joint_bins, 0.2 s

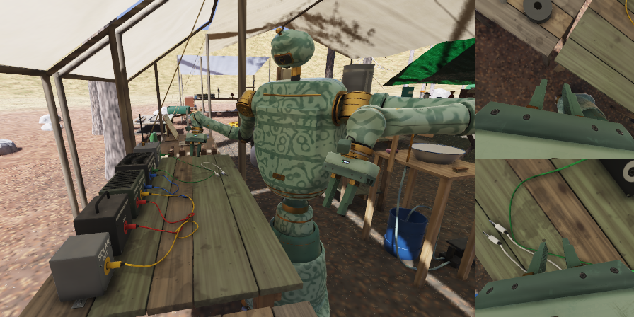R joints -35 30 72 115 124 -131 -13, 169 -559 89, 33 20 -92, 51 -86 0, 30. L joints 119 86 -115 137 97 -81 63, 395 325 176, 39 -10 -92, -25 -97 0, 31. Torso joints 338. Base. Camera 918 511 447, -69 -67 -29, -70 72 -1

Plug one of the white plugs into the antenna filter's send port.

118 117 117 158 141 121 113 70 128 128 128 128 128 128 128 71 128 128 128 128
